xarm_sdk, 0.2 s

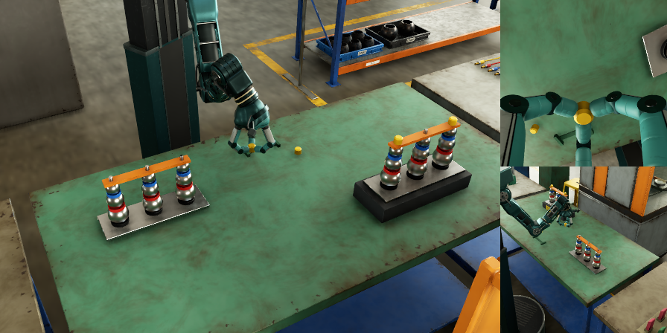R 458 -239 957, 0 1 -100, -99 -13 0, 17, tips 0 -17 135, 15 8 135, -14 8 135. Base. Camera 1148 -1167 1806, -47 63 -62, 80 60 0
arm.set_servo_cartesian([458.1, -238.7, 957.2, -179.9, 0.4, -82.8])
arm.set_gripper_position(96)
arm.move_thumb(0.0, -16.5, 134.6)
arm.move_index(14.5, 8.4, 135.1)
arm.move_middle(-14.4, 8.3, 134.8)
base.move(0.0, 0.0, 0.0)

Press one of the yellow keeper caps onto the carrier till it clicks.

arm.set_servo_cartesian([436.8, -281.9, 975.1, -179.9, 0.4, -88.8])
arm.set_gripper_position(11)
arm.move_thumb(0.0, -10.5, 131.4)
arm.move_index(4.4, 2.9, 127.5)
arm.move_middle(-4.2, 2.7, 127.4)
base.move(-0.1, 0.0, 0.0)
